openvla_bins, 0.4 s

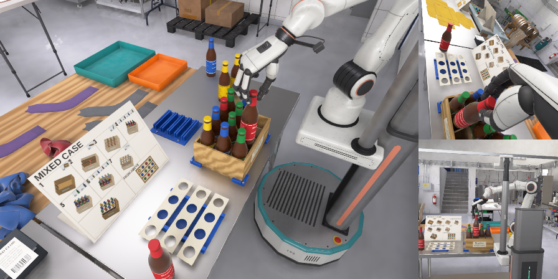R 152 -146 871, -2 70 71, -96 18 -20, 20, tips 22 48 176, 34 88 178, 9 90 177, -14 60 80, -31 59 73. Base. Camera 859, 0 -70 -71

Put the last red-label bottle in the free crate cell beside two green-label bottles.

128 140 141 130 128 128 10 128 128 128 128 128 128 128 128 128 128 128 128 128 128 128 128 128 128
